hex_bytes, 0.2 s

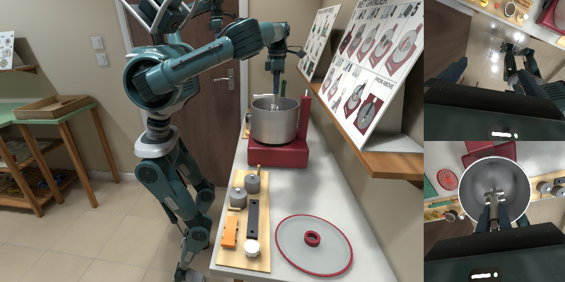R 238 239 879, 1 100 0, -21 0 -98, 17. L 29 88 1253, 0 100 0, -8 0 -100, 110. Base. Camera 551, -3 45 89, 100 7 0

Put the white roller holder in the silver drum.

7FE80183C7EB7DD7FFFFF800800800800800800000800800800
